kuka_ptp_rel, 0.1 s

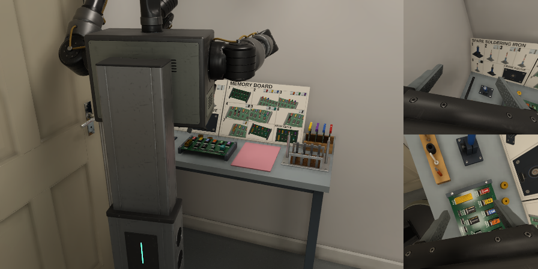R joints 91 13 -121 105 -40 -23 -80, 509 -25 135, 28 31 -91, 94 -29 19, 90. L joints 145 -2 -125 121 -73 -4 -166, 553 140 499, 74 31 -60, 5 -91 -41, 110. Torso joints 840. Base. Camera -1029 -364 749, 90 18 -39, 19 -98 -1

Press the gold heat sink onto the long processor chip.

R: PTP_REL {A1 1.08, A2 0.26, A3 -0.67, A4 2.99, A5 -2.69, A6 -3.21, A7 3.71}
L: PTP_REL {A1 -0.03, A2 -0.06, A3 0.00, A4 -0.09, A5 0.00, A6 0.03, A7 -0.04}
